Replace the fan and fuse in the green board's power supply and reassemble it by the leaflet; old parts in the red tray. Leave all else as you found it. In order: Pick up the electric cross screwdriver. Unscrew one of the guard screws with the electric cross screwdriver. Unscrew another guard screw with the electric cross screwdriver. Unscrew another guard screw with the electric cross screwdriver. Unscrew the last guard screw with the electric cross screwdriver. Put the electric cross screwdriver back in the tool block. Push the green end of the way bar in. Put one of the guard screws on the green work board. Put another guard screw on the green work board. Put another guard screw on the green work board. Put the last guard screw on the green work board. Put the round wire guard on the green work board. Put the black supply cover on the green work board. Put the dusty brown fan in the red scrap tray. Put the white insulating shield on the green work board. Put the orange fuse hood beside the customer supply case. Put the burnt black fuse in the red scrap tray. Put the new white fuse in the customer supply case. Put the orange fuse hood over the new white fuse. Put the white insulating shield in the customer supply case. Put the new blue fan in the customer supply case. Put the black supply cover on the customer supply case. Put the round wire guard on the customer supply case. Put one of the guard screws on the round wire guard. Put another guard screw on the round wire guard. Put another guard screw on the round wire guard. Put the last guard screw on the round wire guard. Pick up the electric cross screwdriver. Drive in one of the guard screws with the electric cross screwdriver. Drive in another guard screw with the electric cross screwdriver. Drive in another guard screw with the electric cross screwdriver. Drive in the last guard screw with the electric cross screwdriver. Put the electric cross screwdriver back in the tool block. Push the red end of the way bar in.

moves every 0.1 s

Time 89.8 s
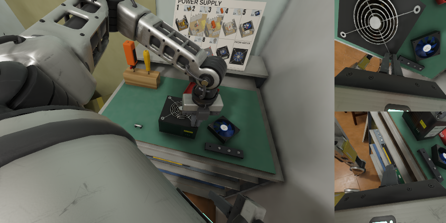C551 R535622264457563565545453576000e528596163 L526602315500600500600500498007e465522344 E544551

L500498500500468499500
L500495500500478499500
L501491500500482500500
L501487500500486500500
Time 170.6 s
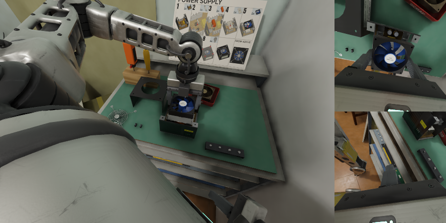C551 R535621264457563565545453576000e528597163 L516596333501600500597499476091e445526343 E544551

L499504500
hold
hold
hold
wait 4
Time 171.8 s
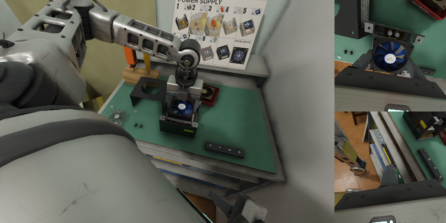C551 R535621264457563565545453576000e528597163 L515602333500600500597500474091e446527343 E544551

L499519501e503506502
L500515500e502505501
L500508500e501503501
Le500499500
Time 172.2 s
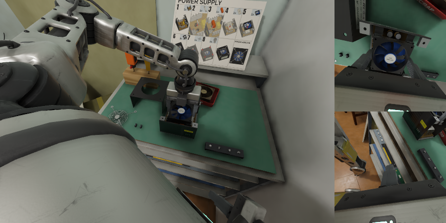C551 R535622264457563565545453576000e528597163 L515607333501600500597499474091e447529343 E544551

hold
hold
L500500500500500500500
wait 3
L500500500500500500517
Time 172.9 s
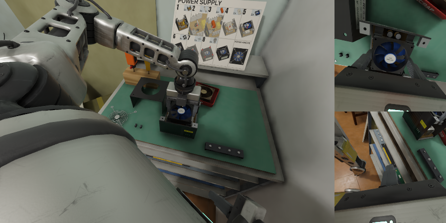C551 R535622264457563565545453576000e528596163 L515607333501600500597499474091e447529343 E544551

hold
hold
hold
L500499500
L500491500
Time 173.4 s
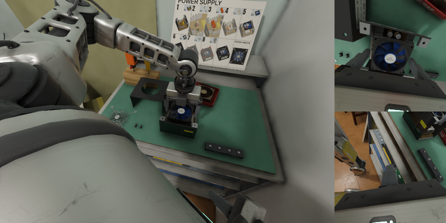C551 R535622264457563565545453576000e528597163 L515607333501600500597499474108e447529343 E544551

L499480501
L494477505
L486481511
L476487518
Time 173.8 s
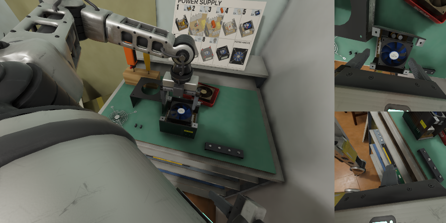C551 R535622264457563565546453576000e528596163 L511598337501600500597499474108e441527342 E544551

L467492525
L463496528
L463499529
L463500529
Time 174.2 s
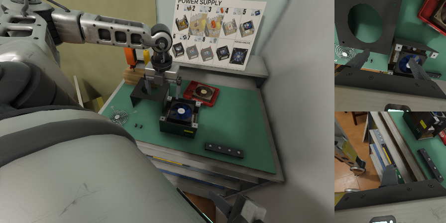C551 R535622264457563565545453576000e528596163 L495596349501600499597499474108e426528335 E544551

L462502529
L462503529
L463503529
L465503528
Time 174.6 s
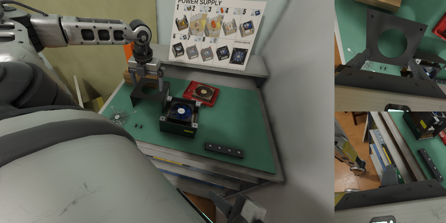C551 R535622264457563565545453576000e528596163 L478597362501600499597499474108e416530329 E544551

L467504525
L474505520
L483505514
L491504508
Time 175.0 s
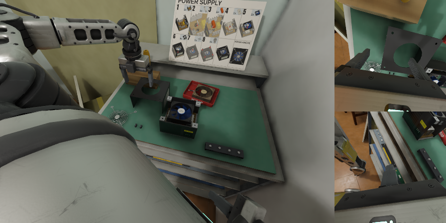C551 R535622264457563565545453576000e528596163 L468599370501600499597499474108e413530326 E544551

hold
hold
L500500499500499500500
hold
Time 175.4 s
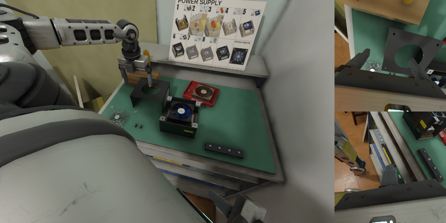C551 R535622264457563565545453576000e528596163 L467600370501600499597499475108e412530326 E544551

hold
L501502500501500501460
L501506500501500501460
L500511500500500500460
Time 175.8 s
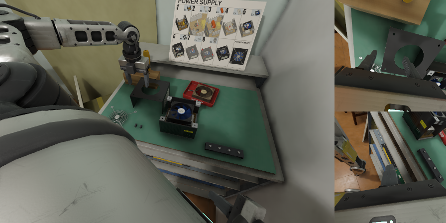C551 R535622264457563565545453576000e528596163 L468601370500600500597500475063e413530326 E544551

L500513500500500500472
L500508500
L500503500
hold
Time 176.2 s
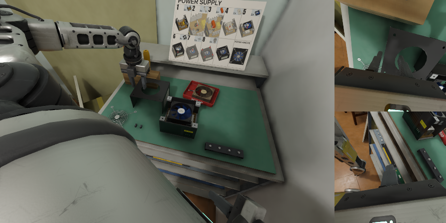C551 R535622264457563565545453576000e528596163 L468605370500600500597500475044e413531326 E544551

hold
L500500500500500500460
L500499500500500500460
L501499500500500500490
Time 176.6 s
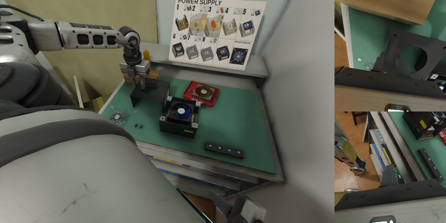C551 R535622264457563565545453576000e528596163 L468605370500600500597500475031e413531326 E544551

L501499500500500500490
L501499500500500500490
L500497500
L500492500
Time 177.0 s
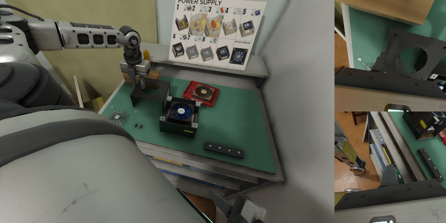C551 R535622264457563565545453576000e528596163 L468604370499600500597501475031e413531326 E544551

L501478499
L501464498
L502455498
L504453497
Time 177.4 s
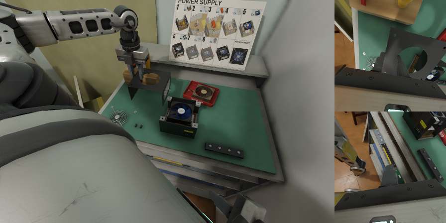C551 R535622264457563565545453576000e528597163 L468588369499600501597501475031e412530325 E544551

L508453493
L511455490
L516465485
L520478480
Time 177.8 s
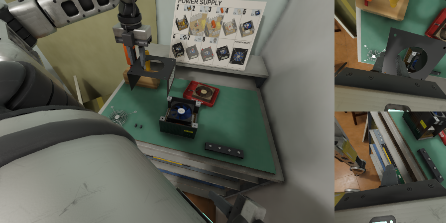C551 R535622264457563565545453576000e528597163 L474571364499600501597501475031e413528326 E544551

L525493475
L530504471
Re500500500 L532511468e512494509
L533512467e514492510
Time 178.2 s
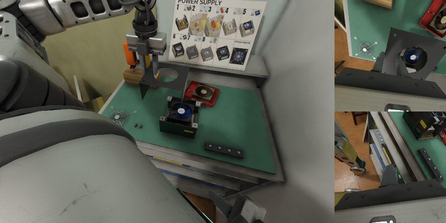C551 R535622264457563565545453576000e528596163 L487573351499600501597501475031e418527330 E544551

L533512468
L532513469
L526513475
L519513482
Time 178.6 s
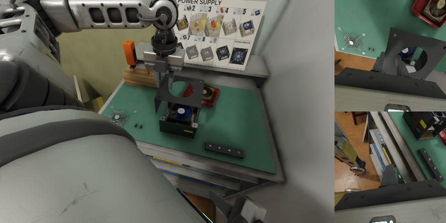C551 R535622264457563565545453576000e528596163 L499579339499600501597501475031e427524336 E544551

L510510490
L503506497
L500502500
hold
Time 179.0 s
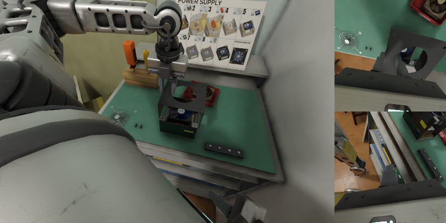C551 R535622264457563565545453576000e528596163 L501582337499600500597501475031e429525337 E544551

L500499500500501499500
hold
L500499500500500499500
hold
hold
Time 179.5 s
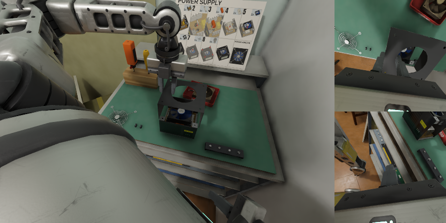C551 R535622264457563565545453576000e528596163 L501581337500600500597500475031e429525337 E544551

L499502500
L499504500
L499508500500499500500
L499513500
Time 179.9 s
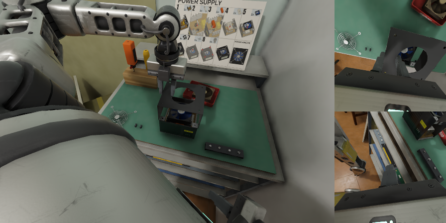C551 R535622264457563565545453576000e528596163 L500585337499600501597501476031e429525337 E544551

L500522499
L500531500
L500534500
L500531500e505504501
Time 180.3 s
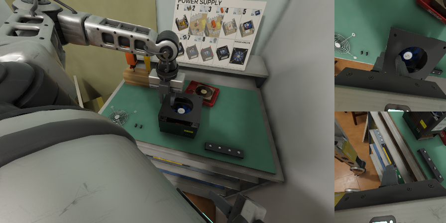C551 R535622264457563565545453576000e528596163 L500596337499600500597501475031e430528337 E544551

L500524500
L501515500500500499500
L500507499
L500501500
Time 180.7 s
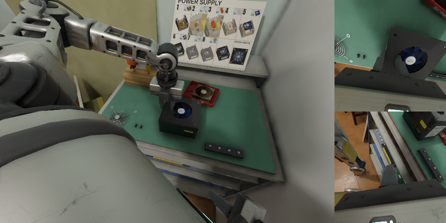C551 R535622264457563565545453576000e528596163 L501604337500600501597500475031e431530338 E544551

hold
hold
L500501500500500500513
hold
hold
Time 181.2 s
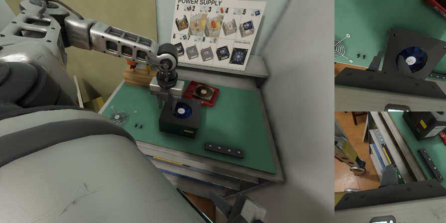C551 R535622264457563565545453576000e528596163 L501604337500600500597500475044e431530338 E544551

hold
L500496500
L500489500
L495486500
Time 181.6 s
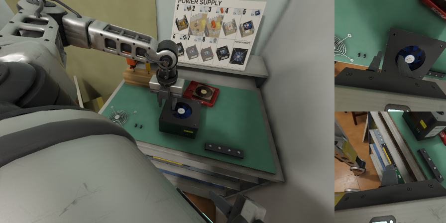C551 R535622264457563565545453576000e528596163 L500601337500600501597500475044e431529338 E544551

L487488500
L475493500
L463501501
L456509501
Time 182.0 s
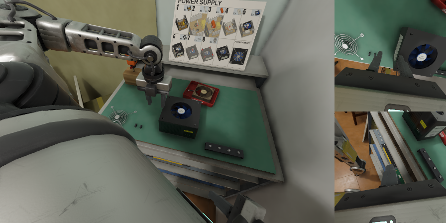C551 R535622264457563565545453576000e528596163 L488600337500600501597500475044e419530331 E544551

L454513501
L455514501
L455516501
L455516501e472503463
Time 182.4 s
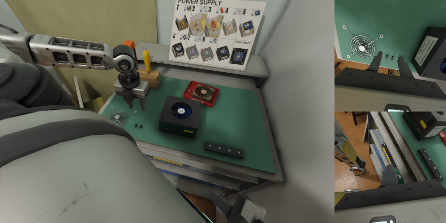C551 R535622264457563565545453576000e528596163 L467607338500600500597500475044e404531316 E544551

L455516501e475503463
L457517501e480500466
L459517501e485498471
L467515501e489499477
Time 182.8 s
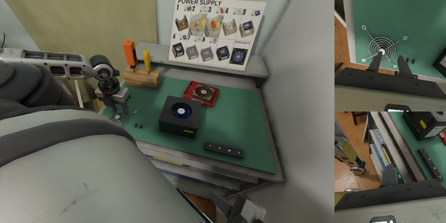C551 R535622264457563565545453576000e528596163 L449614338500600500597500475044e394532301 E544551

L477513500
L486508500
hold
L499501500
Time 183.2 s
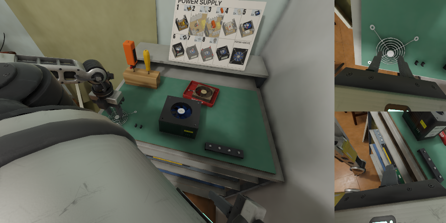C551 R535622264457563565545453576000e528596163 L444617338500600500597500475044e393532297 E544551

hold
L500500500499500500500
hold
hold
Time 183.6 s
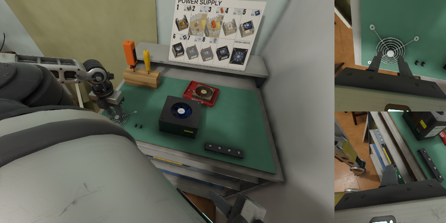C551 R535622264457563565545453576000e528596163 L444617338500600500597500475044e393532297 E544551

L501503501501500500496
L501506501
L501511500
L500514500
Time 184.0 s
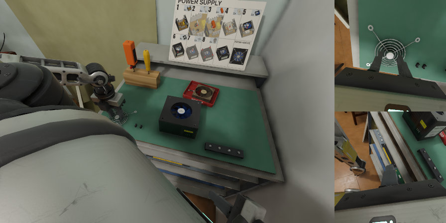C551 R535622264457563565545453576000e528596163 L444621339500600500597500475040e393532299 E544551

L500509500
hold
hold
L500500500500500500460
hold
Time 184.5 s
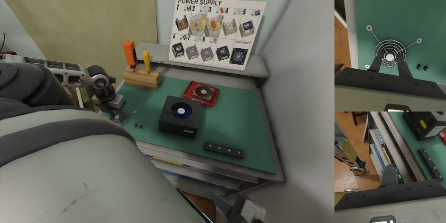C551 R535622264457563565545453576000e528596163 L444622339500600501597500475040e394531300 E544551

hold
hold
hold
L500497500
L501492500
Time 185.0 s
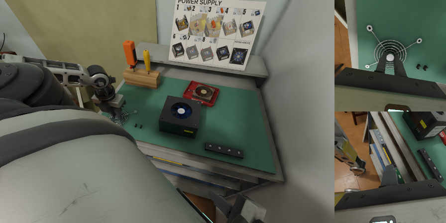C551 R535622264457563565545453576000e528596163 L444621338500600500597500475020e394531300 E544551

L506480499
L514469499e498503495
L526466498
L537469498
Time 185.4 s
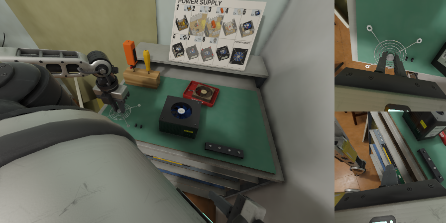C551 R535622264457563565545453576000e528596163 L453608338500600501597500475020e394532300 E544551

L543475497
L546480497
L548484497
L549486497
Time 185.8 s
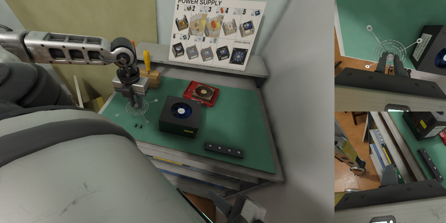C551 R535622264457563565545453576000e528596163 L473600336500600501597501475020e403531315 E544551

L549488497
L549489497
L550491496
L550492496e548492530
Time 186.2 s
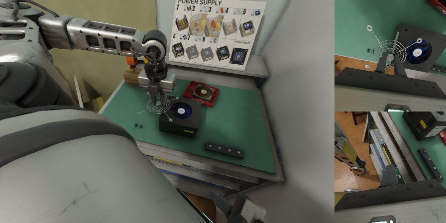C551 R535622264457563565545453576000e528597163 L495595335499600500597501475020e421530333 E544551

L548495497e548491525
L545498497
L536504498
L525509498
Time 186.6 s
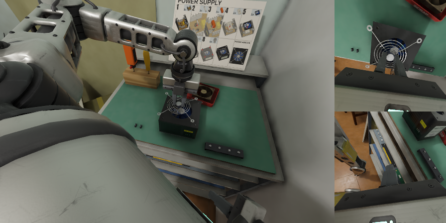C551 R534622264457563565546453576000e528596163 L513595333499600500597501475020e441527342 E544551

L513509499
L504506500
hold
L499501500
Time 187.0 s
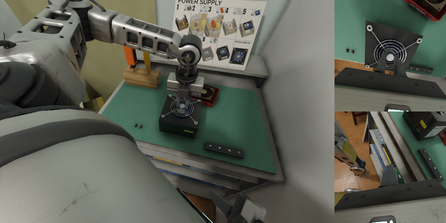C551 R535622264457563565545453576000e528596163 L515598333500600500597500475020e445528343 E544551

hold
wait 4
L500502501
L500504501500501500500
L500506500
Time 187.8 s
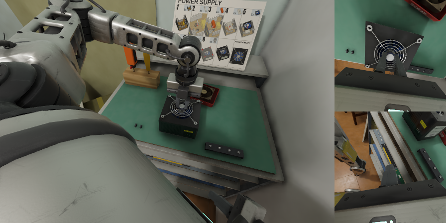C551 R535622264457563565545453576000e528597163 L515599334500600500597500475020e445528343 E544551

L500508500
hold
hold
hold
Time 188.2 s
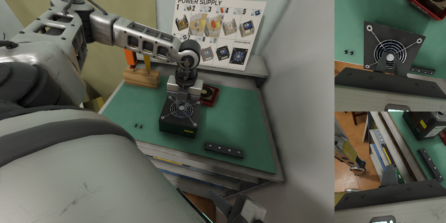C551 R535622264457563565545453576000e528596163 L515601334500600500597500474020e445529343 E544551

L499501500500500500520
hold
hold
hold
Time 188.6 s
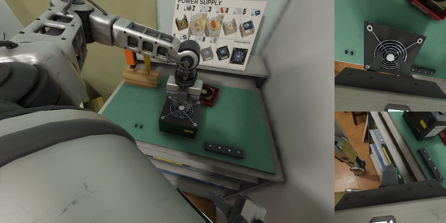C551 R535622264457563565545453576000e528597163 L515601334500600500597500474040e445529343 E544551

L501496500
L501489500
L504483496
L510482488
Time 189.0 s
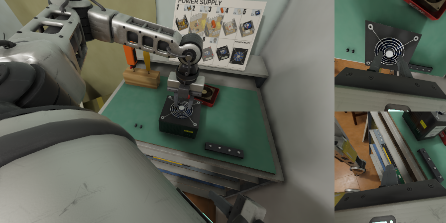C551 R535622264457563565545453576000e528596163 L516596332500600500597500474040e445528343 E544551

L519487478
L528495469e537494505
L533503464e546498504
L534508462e550502501
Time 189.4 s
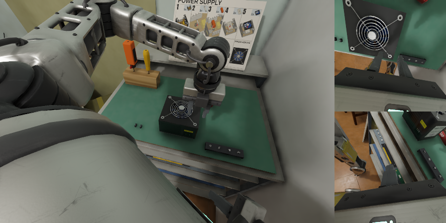C551 R535622264457563565545453576000e528597163 L528594318500600501597501474040e460526345 E544551

L533516464e548508498
L530524468e545512495
L523532474
L517538481499500499500
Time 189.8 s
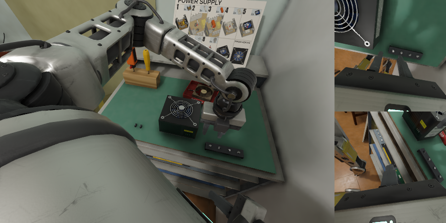C551 R535622264457563565545453576000e528597163 L540606305500600500597501474040e480531342 E544551

L510538489
L504530496
L501518499
L500507500
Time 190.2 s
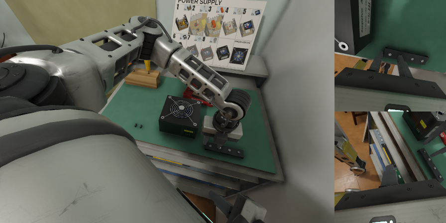C551 R535622264457563565545453576000e528597163 L542617303500600500597500474040e485538340 E544551

L500501500
hold
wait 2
L499504500501499500481
L499507500
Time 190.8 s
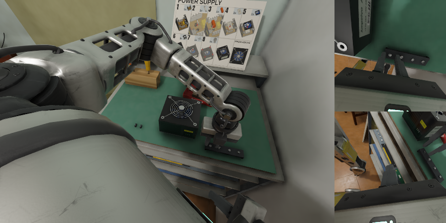C551 R535622264457563565545453576000e528597163 L542618303500600500597500475021e485539340 E544551

L500508500
L500507500
L500505500
hold
